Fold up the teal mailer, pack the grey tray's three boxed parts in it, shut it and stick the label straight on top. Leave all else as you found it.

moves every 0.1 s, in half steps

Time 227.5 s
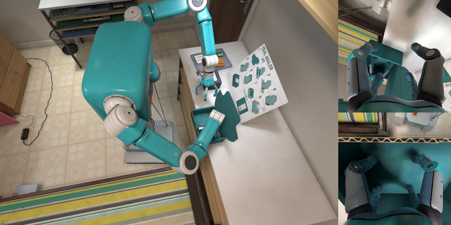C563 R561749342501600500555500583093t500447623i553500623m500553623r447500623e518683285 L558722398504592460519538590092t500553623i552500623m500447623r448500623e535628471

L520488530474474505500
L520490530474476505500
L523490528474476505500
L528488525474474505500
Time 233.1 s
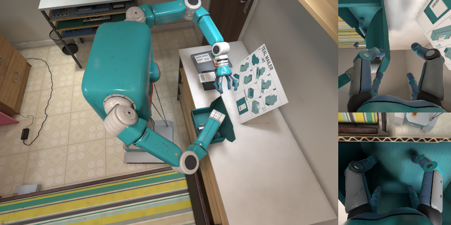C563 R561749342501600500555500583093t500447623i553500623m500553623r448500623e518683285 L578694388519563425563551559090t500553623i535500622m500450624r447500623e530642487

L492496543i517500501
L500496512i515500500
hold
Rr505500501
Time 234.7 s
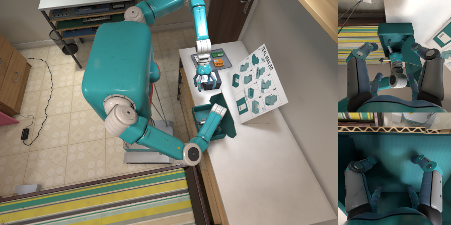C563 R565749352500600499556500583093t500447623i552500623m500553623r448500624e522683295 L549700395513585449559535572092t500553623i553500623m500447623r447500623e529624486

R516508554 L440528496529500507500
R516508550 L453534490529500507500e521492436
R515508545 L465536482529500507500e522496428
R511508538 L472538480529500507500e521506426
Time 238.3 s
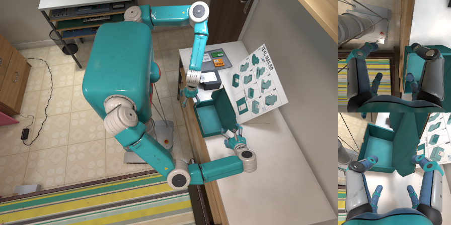C563 R583712327501562578592530474093t500447623i553500623m500553623r448500624e511684274 L531722387500600500556500583092t500553623i553500623m500447623r447500623e537629447

hold
L496496501
hold
hold
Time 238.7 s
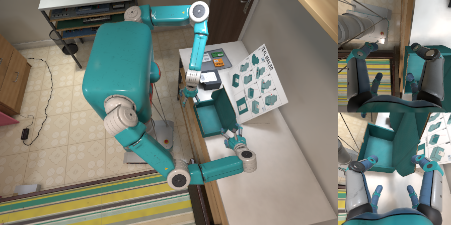C563 R583712327501562578592530474093t500447623i553500623m500553623r448500624e511684274 L531722387500600500557500582092t500553623i553500623m500447623r447500623e537629447

hold
R497496499
R494496502 B501500500
R488496500 B504500500
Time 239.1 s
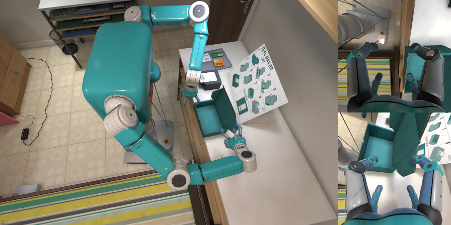C563 R582712327501562578592530475093t500447623i553500623m500553623r448500624e510684274 L531722387500600500557500583092t500553623i553500623m500447623r447500623e537629447

R486498500 B506500500
R484498498 B508500500
R478498500 B510500500
R474496500 B512500500
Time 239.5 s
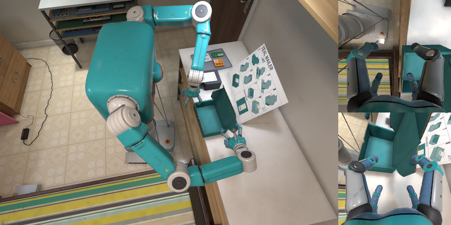C563 R582712327501562578592530475093t500447623i553500623m500553623r448500624e511685271 L535722387500600500556500583092t500553623i553500623m500447623r447500623e540629447

R471498500 B514500500
R471498500 B515500500
R469498501 B515500500
R467496500 B515500500
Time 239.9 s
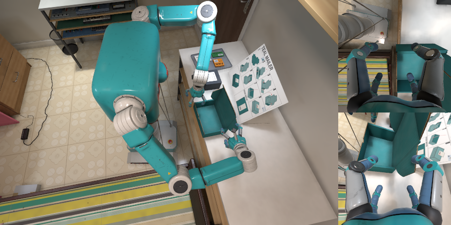C563 R582712327501562578592530474093t500447623i553500623m500553623r448500624e512687268 L541722387500600500556500583092t500553623i553500623m500447623r447500623e546629447

R467498500 B516500500
R469498501 B515500500
R471498500 B514500500
R471496500 B513500500
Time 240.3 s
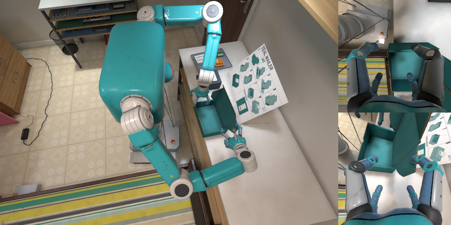C563 R582712327501562578592530474093t500447623i553500623m500553623r448500624e513689265 L547722387500600500556500583092t500553623i553500623m500447623r447500623e553629447

R476496499 B512500500
R479498501 B510500500
R484498501 B508500500
R487496499 B506500500
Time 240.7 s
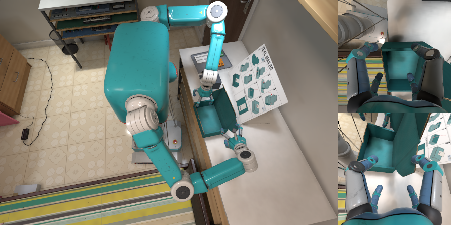C563 R583712327501562578592530475093t500447623i553500623m500553623r448500624e514690263 L552722387500600500556500583092t500553623i553500623m500447623r447500623e557629447

R492496498
hold
hold
R498496501
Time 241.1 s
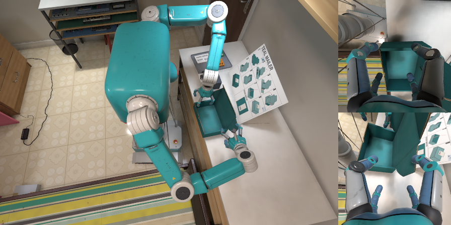C563 R582712327501562578592530475093t500447623i553500623m500553623r448500624e514690263 L552722387500600500556500583092t500553623i553500623m500447623r447500623e558629447

hold
hold
hold
R507496478500510512500 L491498475500498500500
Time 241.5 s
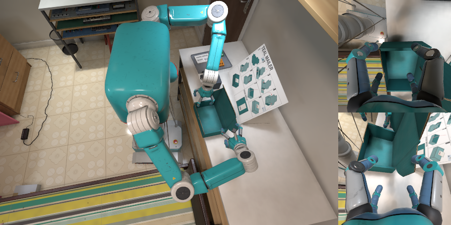C563 R583712327501562578592530475093t500447623i553500623m500553623r448500624e514690263 L552722387500600500556500583092t500553623i553500623m500447623r447500623e558629447

R516496459500520526500 L486502449500496500500
R522496450499522532500 L495510441
R523496454499522532500 L511518447
R527498468501522531500 L526530464
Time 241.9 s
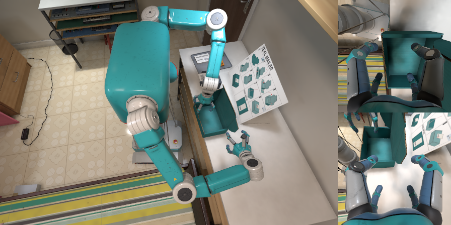C563 R586711319500562578581546463093t500447623i553500623m500553623r448500624e517686261 L552724377500600500555500583092t500553623i553500623m500447623r447500623e557633438

R533500481500524529500 L532542476
R536502493498522530500 L529552490
R540502503499522532500 L522558500e495538489
R542500509499524532500 L514558507e496536493
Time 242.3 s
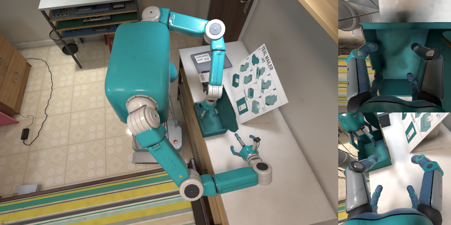C563 R595712315499562578558564450093t500447623i553500623m500553623r448500624e524683265 L559736373499600500555500583092t500553623i553500623m500447623r447500623e556643434

R542500513498524530500 L509550511
R543500522500522529500 L508540512
R543496534500522529500 L509532511
R536494544499520524500 L505526508
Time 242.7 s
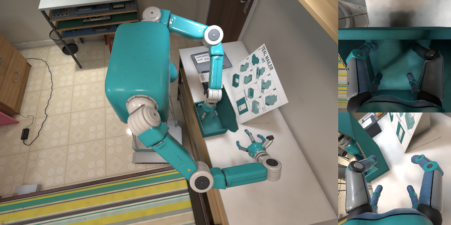C563 R605713320498562578532575442093t500447623i553500623m500553623r448500624e533680272 L561746375499600500555500583092t500553623i553500623m500447623r447500623e556650434

R526492550500514519500 L502522503
R514492558500508512500 L498522501
R503492560 L498520501
R499496539
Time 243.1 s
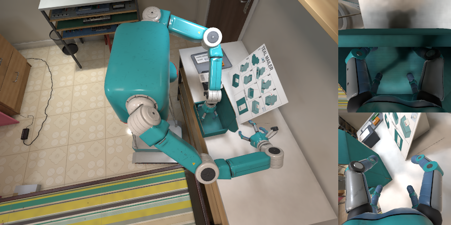C563 R608711332498562578521577440093t500447623i553500623m500553623r448500624e538680279 L562748376500600500555500583092t500553623i553500623m500447623r448500623e555653434

L498520504r499500501
hold
hold
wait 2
R502500499 Li499500501
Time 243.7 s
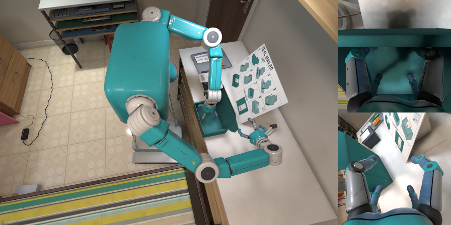C563 R608711334498562578521577440093t500447623i553500623m500553623r448500624e538680280 L562748376500600500555500583092t500553623i553500623m500447623r448500623e555652434

R503500498
R504500499 Lm500499501
Lr498500502
Li499500502
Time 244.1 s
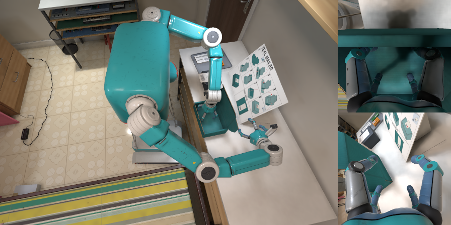C563 R608712334498562578521577440093t500447623i553500623m500553623r448500624e539680280 L562748376500600500555500583092t500553623i553500623m500447623r448500623e555652434

hold
R490498499501502497500
R464496504503506493500 Lr497500501
R443496504505508490500
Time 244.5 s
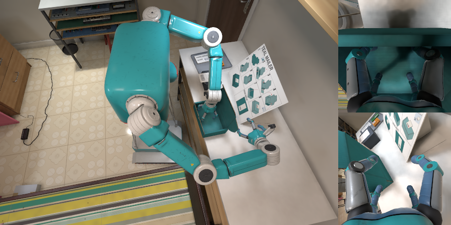C563 R607711334500562579521577440093t500447623i553500623m500553623r448500624e534683277 L562748376500600499555501583093t500553623i554500623m500447624r449500623e555652434

R435494502506506487500
R437494510504504488500r499500499 Li497500501m500500499r496500500
R446494523501500494500 Lr495500500
R462492537498494501500r496500499
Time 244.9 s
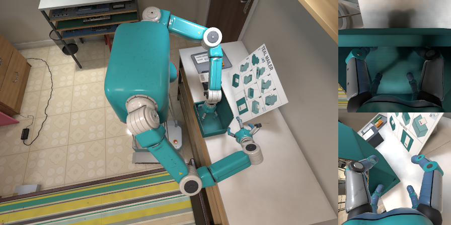C563 R594711335508559580526576441093t500447623i553500623m500553623r451500623e522690268 L562748376500600499555500583093t500553623i554500623m500447623r448500623e555652434

R483484551497486502500r494500500
R502476561496478498500r493500500 Lr495500501
R515474564496470491500r494500500
R523474561496468483500
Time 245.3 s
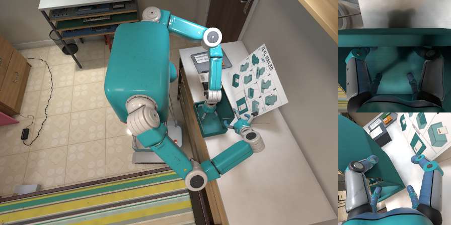C563 R590707346499562579534574442093t500447623i553500623m500553623r446500623e529687274 L562748376500600500555500583093t500553623i554500623m500447623r448500623e555652434

R529478555498468482500r499500500 Li497500502
R532482549500468481500r502500500 Lr494500501
R530484542503468479500r505500501
R524490532505470478500r508500501
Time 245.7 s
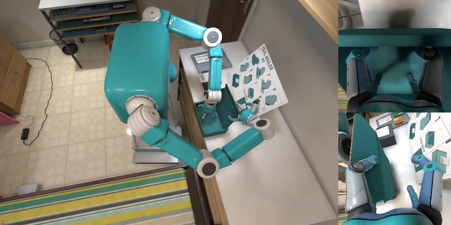C563 R596703358487563576560566455092t500448623i553500623m500553623r439500622e540682285 L562748376500600500555500583093t500553623i553500623m500447623r448500623e555652434

R512494518508472476500i498500500m500498500r505500501 Li497500501
R503498508512474475500t500504500i492500500m500491500r511500502
R497502499516476477500t500509500i485500500m500484500r518500502
R494506494521478477500t500510499i483500499m500483499r523500501
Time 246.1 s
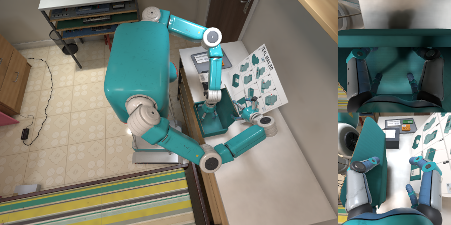C563 R597701361482559579577558474079t500453623i546500623m500545623r440500622e542682289 L561748376500600500555500584093t500553623i553500623m500447623r447500623e555652434

R490510492523480473500t500503500i492500500m500493500r517500501 Lr494500500
R488512489524482470500t500497500i502500500m500502500r511500501
R488514489524484470500t500493501i507500501m500508501r506500501 L499522503500500500500
R486516490525484469500t500492500i508500500m500508500r502500501
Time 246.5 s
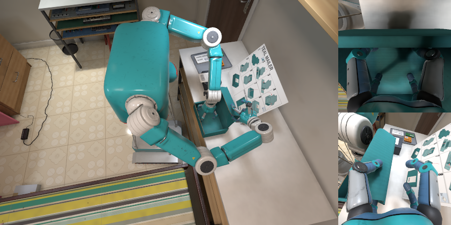C563 R594701359481549585589545493070t500457623i541500623m500541623r449500623e538687287 L561748376500600500555500584093t500553623i552500623m500447623r447500623e555653434

R486516490525484469500i507500500m500507500r503500500
R486514490524484468500t500495500i506500500m500506500r502500500
R486516490523484466500i505500500r500500501 Li498500502
R486522490521484467500t500497500m500503500r498500500
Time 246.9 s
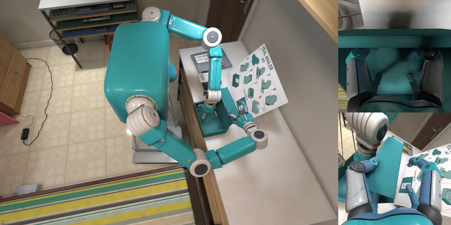C563 R590703357481538591596525510084t500451623i548500623m500548623r453500623e533692287 L561748376500600500555500584093t500553623i552500623m500447623r447500623e555652434

R488530489518486469500i503500500m500502500r496500500
R489536490514486470500m500502500
R488534493512488471500i502500500m500502500r496500500 Li498500502
R490530495507490474500t500498500i502500500m500503500r493500500
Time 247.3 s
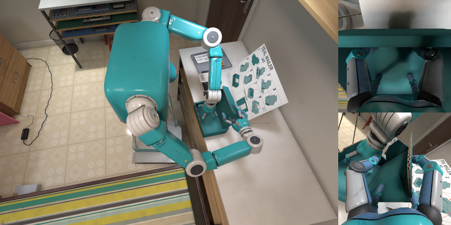C563 R587709355479532592598502522088t500449623i553500623m500550623r456500623e529697287 L561748376500600500555500584093t500553623i553500623m500447623r447500623e555653434

R492528498505492478500r489500500 Li499500502
R494524499503492483500r485500500 Lr495500501
R494524499503494486500i495500501r483500500
R500510500499500496500i493500501r481500500
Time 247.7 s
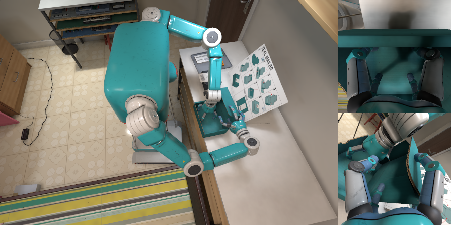C563 R584713355478532592596490527092t500447623i559500623m500552623r456500623e527699288 L561748376500600500555500584093t500553623i552500623m500447623r447500623e555653434

R510484501497506509500i492500501r481500499
R517462501493512522500i491500501r482500498e513480487
R518450498487514528500i492500500r488500497
R514450493484516527500i493500500r495500498 Li499500501
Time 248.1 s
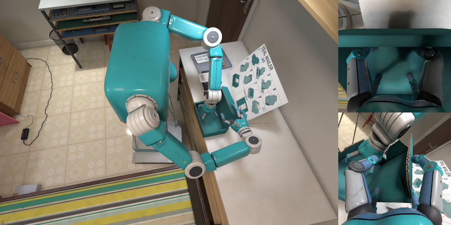C563 R586706355480534592598504520092t500447623i551500623m500552623r437500622e528695285 L562748376500600500555500584093t500553623i553500623m500447623r448500623e555652434

R512454490481516526500i499500500r500500499
R512460485479518526500i503500500r504500500
R513468480478518524500r507500501 Lr493500500
R513474472478518524500i503500500r509500501
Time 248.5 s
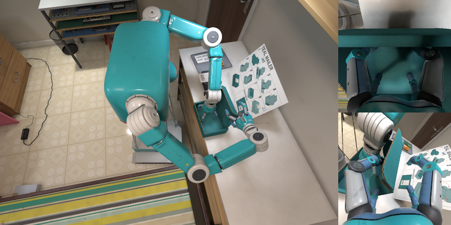C563 R588699352484543589597523507092t500447623i551500623m500552623r436500621e531690280 L562748376500600500555500584093t500553623i553500623m500447623r448500623e555652434

R514476470478518524500r509500501
R516480466478520524500r507500501
R522484457478520524500
R525490448479520526500
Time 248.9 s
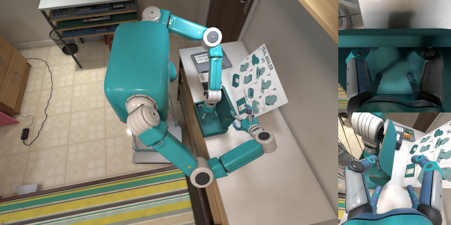C563 R591694345488555583591539488092t500447623i553500623m500552623r446500623e534682275 L562748376500600500555500584093t500553623i553500623m500447623r448500623e555652434

R529494443480520525500
R526498452484516520500 Lr493500500
R514498474492508510500
R506498494497502502500
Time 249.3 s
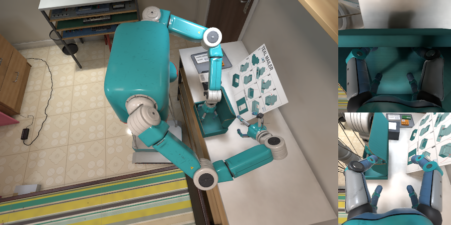C563 R597693335488563577581551470092t500447623i553500623m500553623r447500623e536676273 L562748376500600500555500584093t500553623i553500623m500447623r448500623e555652434

hold
Lr492500500
hold
R500500500
R501502502
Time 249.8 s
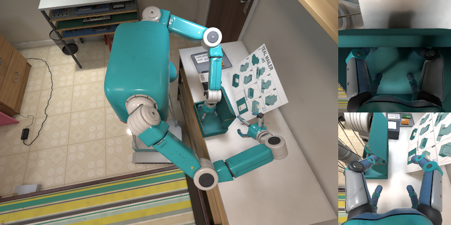C563 R597693335489564576581550470092t500447623i553500623m500553623r447500623e536676273 L562748376500600500555500584093t500553623i553500623m500447623r447500623e555652434

hold
hold
hold
R482512498512496492500t500507500i495500500m500495500r506500500
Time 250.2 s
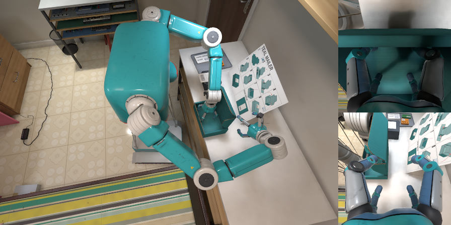C563 R597694335489563577582550471092t500447623i553500623m500552623r447500623e536676273 L562748376500600500555500584093t500553623i553500623m500447623r447500623e555652434

R465524497526492485500t500509500
R458528501530492483500t500503500i495500500m500495500r506500500
R464524511531492485500t500500501i495500500m500495500r505500500 Lr492500500
R474520529529490490500t500499500i496500500m500496500
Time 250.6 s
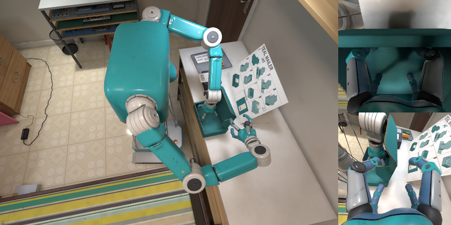C563 R588699337490546588588545486080t500452623i546500623m500546623r454500623e526687271 L562748376500600500555500584093t500553623i553500623m500447623r447500623e555652434

R486516545528490496500t500501500i497500500
R497510554524492496500t500503500
R504506557517492494500t500503500i494500500m500494500r506500500
R509502551510488486500t500510499i484500498m500484498r516500498
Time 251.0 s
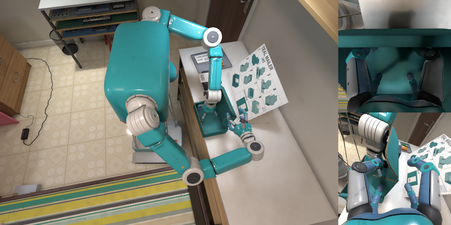C563 R587701347486533593590543498075t500455623i544500623m500544623r456500623e526694278 L562748376500600500555500584093t500553623i553500623m500447623r447500623e555652434

R512500544507486478500t500501500i501500500m500501500r500500501
R512500533506486472500i505500500m500505500
R510502522506486470500r493500501 Lr491500500
R508506512506486470500r495500500
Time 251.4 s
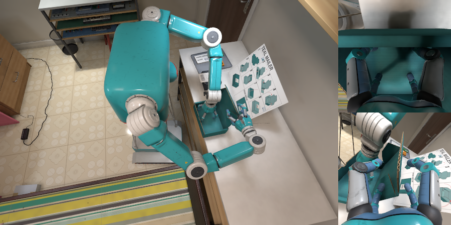C563 R589702354482532593597522512073t500456623i543500623m500543623r457500623e530694285 L562748376500600500555500584093t500553623i553500623m500447623r447500623e555652434

R504508507505486468500r496500500
R499512503507488467500
R493516500508488468500r497500500
R489520498506488472500
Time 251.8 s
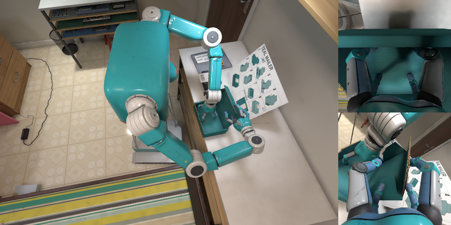C563 R588704355480531593598498522074t500456623i544500623m500543623r458500623e530695286 L562748376500600500555500584093t500553623i553500623m500447623r447500623e555652434

R492524498504490476500
R493528497503494486500r494500500
R494532499r492500500 Li500500502
R496530501498500501500
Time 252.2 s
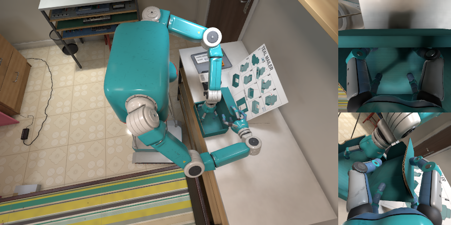C563 R586709354479532593596490525074t500456623i548500623m500543623r459500623e528697287 L562748376500600500555500584093t500553623i553500623m500447623r447500623e555652434

R496528501499500506500i496500500r491500500
R497528499498500508500i494500501r491500500
R497526499497500507500i492500501
R498518501498502504500i490500501
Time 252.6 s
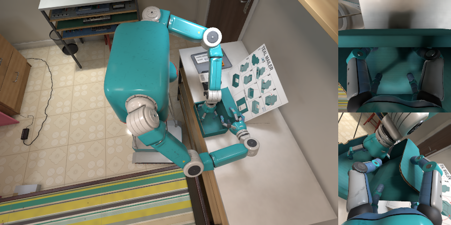C563 R585713354478531592597494525074t500456623i551500623m500543623r453500623e527698287 L562748376500600500555500584093t500553623i553500623m500447623r447500623e555652434

R500506500i488500500r496500500
R504484502i487500500r498500500
R508466502i487500500
R512456500497506507500r501500500
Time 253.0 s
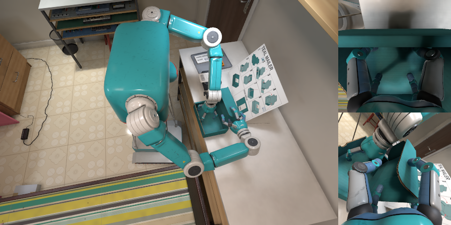C563 R585710354479532593597494524074t500456623i544500623m500543623r450500623e527698287 L562748376500600500555500584093t500553623i553500623m500447623r447500623e555652434

R509458496497510517500r503500500
R505462490495512522500i494500499r504500500 Li501500502
R500466478495514525500r505500500
R492472462494514520500i502500500 Li501500501
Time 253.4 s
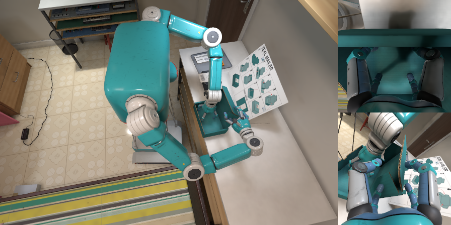C563 R586701351483532593598512514074t500456623i537500623m500544623r454500623e527696283 L562748376500600500555500584093t500553623i553500624m500447623r447500623e555652434

R486478445493514514500i506500500r504500500
R488482431489512509500i507500500r503500500
R496488421484510505500r501500500
R508492414480510506500
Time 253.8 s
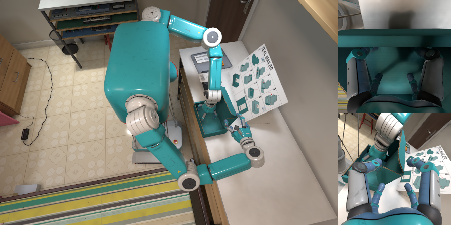C563 R584698336489541591598518503074t500456623i543500623m500544623r456500623e522693273 L562748376500600500555500584093t500553623i553500623m500447623r447500623e555652434

R517494413479512509500 Li501500501
R513496444486508507500
Re500486486
hold
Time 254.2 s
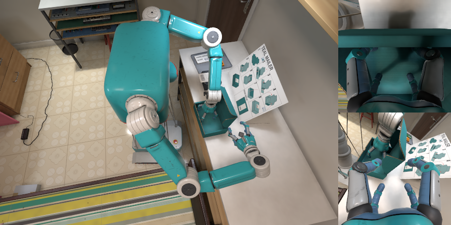C563 R586698326492548587598522497074t500456623i544500623m500544623r456500623e521688266 L562748376500600500555500584093t500553623i553500623m500447623r447500623e555652434

R503498501
L497520502501500497500
L496508498503500486500
L497496492504500473500
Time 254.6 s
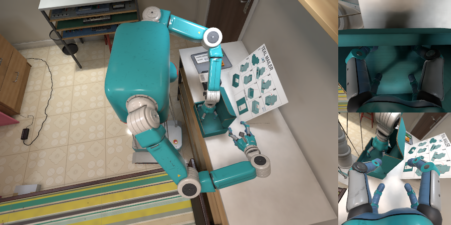C563 R587698326492548587598522497074t500456623i544500623m500544623r456500623e521687266 L562748376503600501555497584093t500553623i553500623m500447623r441500623e555651433

L504490488505500471500m500501501r503500500
R497498499 L515488486504500476500r507500500
L529490486502500484500r507500500e493492478
L537494488i497500501e495498484
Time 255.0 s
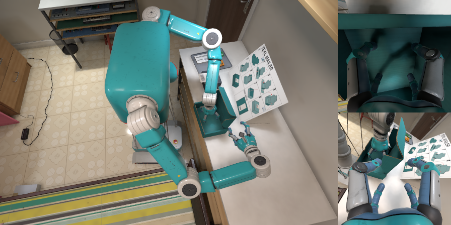C563 R587698326492548588598522497074t500456623i544500623m500544623r456500623e521687266 L565746373519598504554486583092t500553623i555500624m500447623r445500623e554648427

L537496495i498500500
L534496501i499500499
L532498505
L530498506m500502500r502500500
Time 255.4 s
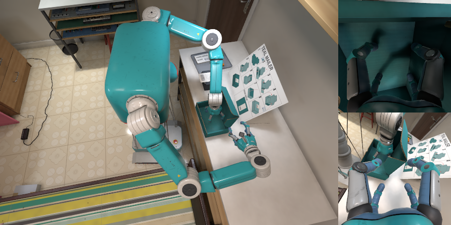C563 R587698326492548588598522497074t500456623i544500623m500544623r456500623e521687266 L574746373520598504554485583092t500553623i553500623m500447623r447500623e553649427

L519498504t500494500i493500500m500509500r510500500
Lt500500499i500500499m500499500r499500500
Lt500501500i501500500r497500500
Lt500503500
